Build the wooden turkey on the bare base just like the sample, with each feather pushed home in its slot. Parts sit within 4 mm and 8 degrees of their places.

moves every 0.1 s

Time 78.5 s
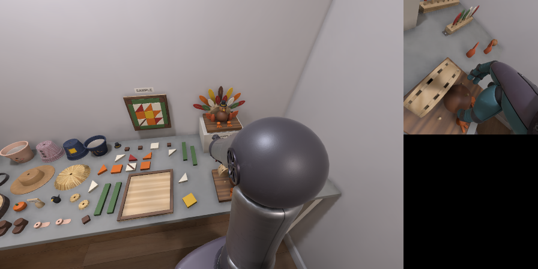C540 R543643350502600500595499530064t515507625i524587626m506586625r490540566l479539559e522531274 E480540

R517494486497521501500t500510500i500489500m500488500l500500501
R518500485497523501500t500510500i500488500m500488500
R519503484497524501500t500509500i500487500m500488500
R519504484497524501500t500510500i500493500m500494500
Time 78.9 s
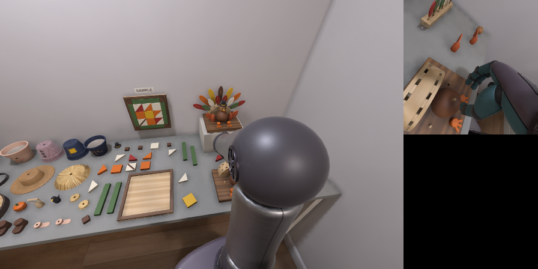C540 R549641345500600496600501505033t515521625i524571626m506568626r490540566l479539560e522532275 E480540

R520505484497524501500t500505500i500496500m500499500
R519505488496524501500t500504499i499495499m500496499l500500499
R517504495496524501500t500503500i500497500m500498500l501500500
R514503504496524500500t500505499i499496499m500497499
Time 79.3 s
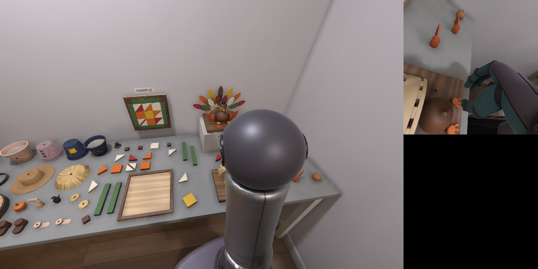C540 R555642341497600493598502479021t515528624i524564625m506564625r490540566l479539559e519533282 E480540

R512503514496524499500t500501500i500499500m500501500
R510503520496524499500i500501500
R509503523495523499500i500501500
R509503524495523499500
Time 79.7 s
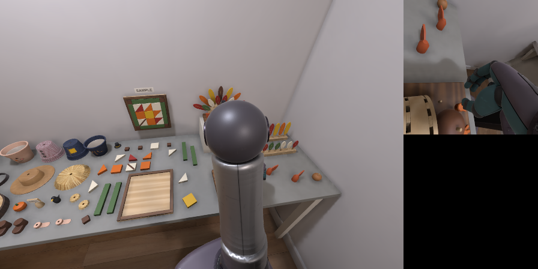C540 R558643346496599489588499453020t515529624i524564625m506565625r490540566l479539559e514537296 E480540

R509504524496523499500
R508504524496524499500
R509503523496524499500
R509503523496524499500
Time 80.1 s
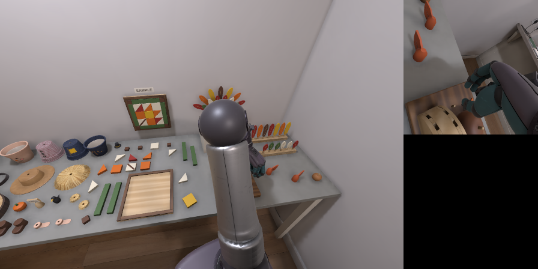C540 R561644354494599486573495432020t515529624i523564625m506565625r490540566l479539559e512545311 E480540

R509503523495523499500
R508503522496521499500
R507503518496518499500
R505502513498513500500
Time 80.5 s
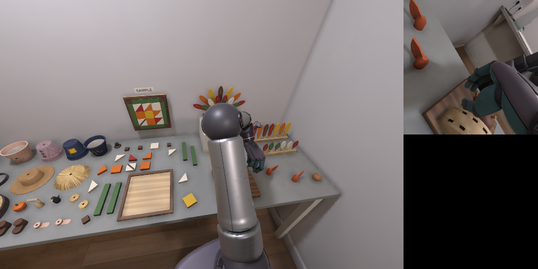C540 R563645360491598483557491418020t515529624i523564625m506565625r490540566l479539559e514554323 E480540

R503501506499508500500
hold
hold
hold
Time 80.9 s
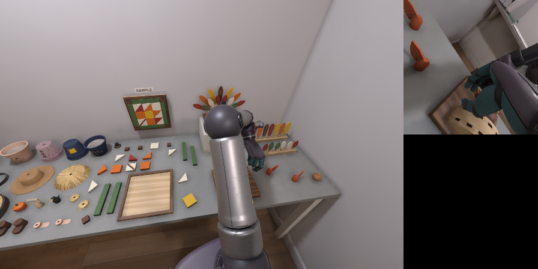C540 R564646363490598482549489413020t515529624i523564625m506565625r490540566l479539559e515556326 E480540

B500499500
R500499500 B498493500
B493483500
B489470500
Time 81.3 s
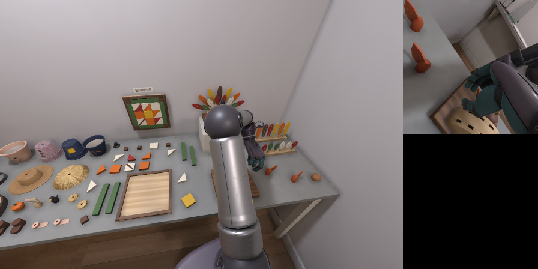C540 R565645363490598482549489413020t515529624i523564625m506565625r490540566l479539559e518556326 E480540

B485459500
B482450500
B479444500
B477440500
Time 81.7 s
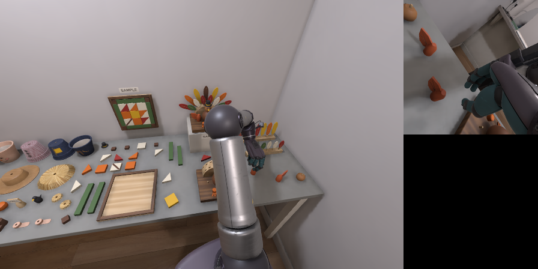C540 R566647367490598482549489413020t515529624i523564625m506565625r490540566l479539559e518558330 E480540

B477439500
B478441500
B480445500
B483452500
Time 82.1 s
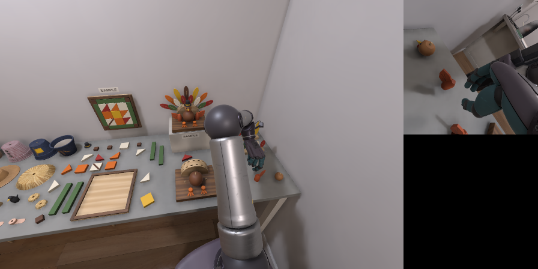C540 R566647367490598482548489413020t515529624i523564625m506565625r490540566l479539559e518558330 E480540

B486462500
B490473500
B494485500
hold
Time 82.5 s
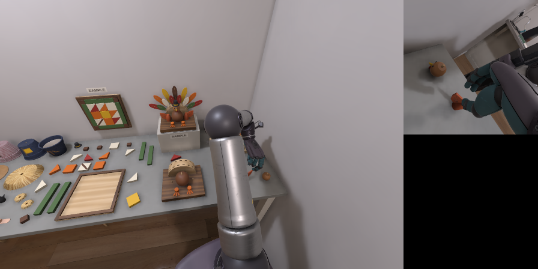C540 R560645369490598482549489413020t515529624i523564625m506565625r490540566l479539559e512555333 E480540

hold
hold
hold
hold
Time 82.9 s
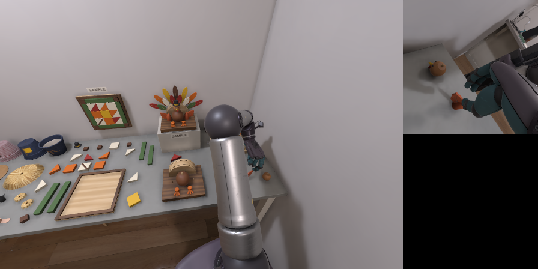C540 R557649366490598482549489414020t515529624i523564625m506565625r490540566l479539559e509559329 E480540

hold
hold
R500504498
R500508497
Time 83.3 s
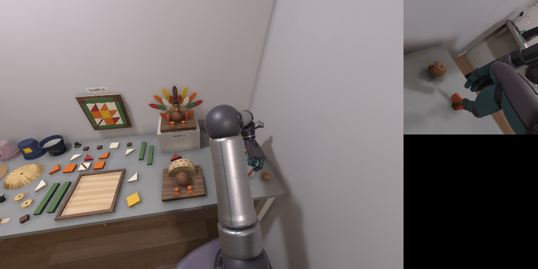C540 R557649366490598482549489413020t515529624i523564625m506565625r490540566l479539559e509559329 E480540

R500513497
R500514498
R500511499
hold
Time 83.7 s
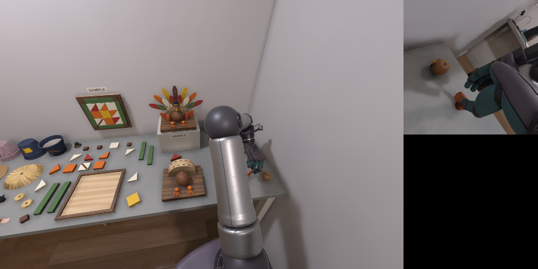C540 R557653366490598482549489413020t515529624i523564625m506565625r490540566l479539559e509561331 E480540

hold
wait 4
R499499499
hold
hold
